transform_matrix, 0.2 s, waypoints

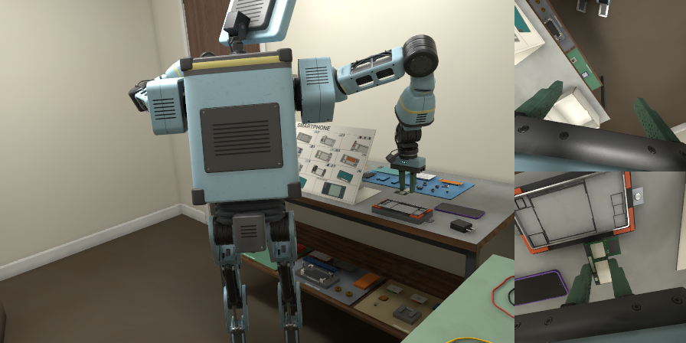R 57 -565 67, 1 0 -100, 72 70 1, 28. L 401 163 363, 0 0 -100, 0 100 0, 110. Base. Camera -1404 -126 613, 96 7 -29, 4 -100 -9
right matrix: -0.699 0.715 0.013 0.057 0.715 0.699 -0.002 -0.565 -0.010 0.008 -1.000 0.067; gripper: 0.028
left matrix: -1.000 -0.001 -0.004 0.401 -0.001 1.000 -0.002 0.163 0.004 -0.002 -1.000 0.363; gripper: 0.110
base: 0.000 0.000 0.000

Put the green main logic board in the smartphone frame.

right matrix: -0.698 0.716 0.012 0.031 0.716 0.698 0.002 -0.520 -0.006 0.010 -1.000 0.065; gripper: 0.024
left matrix: -1.000 -0.001 -0.002 0.400 -0.001 1.000 -0.003 0.163 0.002 -0.003 -1.000 0.364
